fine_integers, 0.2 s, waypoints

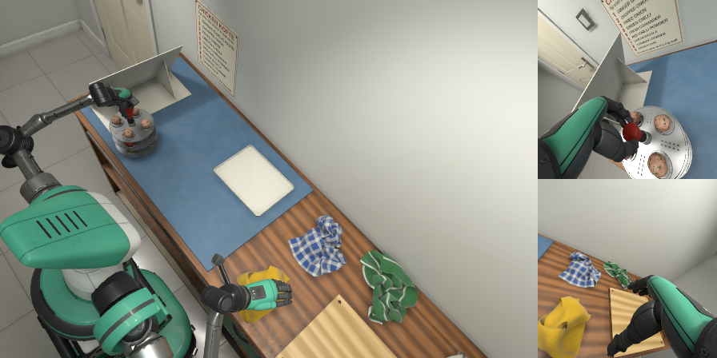R 379 -387 304, 21 -11 -97, 88 -41 24, 96, tips 15 -12 123, 21 106 124, 4 106 125, -13 107 122, -28 104 102. L 439 487 221, 1 0 -100, -74 -67 0, 29, tips 16 -25 124, 23 -69 125, 6 -68 125, -10 -40 64, -21 -39 58. Base. Camera 116 -484 1354, 42 31 -85, 74 -66 13
37862,-38749,30367,24715,15763,1820,9600,1496,-1198,12308,2111,10565,12424,396,10619,12530,-1253,10669,12162,-2814,10436,10223,43873,48747,22056,-28680,12810,-150,2882,1608,-2464,12430,2341,-6852,12525,636,-6839,12476,-991,-4010,6401,-2144,-3897,5766,0,0,0

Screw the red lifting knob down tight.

37870,-38706,30417,24713,15763,1783,9600,1493,-1193,12310,2112,10562,12425,393,10616,12531,-1256,10666,12164,-2816,10434,10224,43876,48808,22150,-22411,21966,-144,1382,1598,-3808,12078,2242,-6153,12325,637,-6141,12277,-984,-3995,5974,-2030,-3996,5412,-7,-31,-1
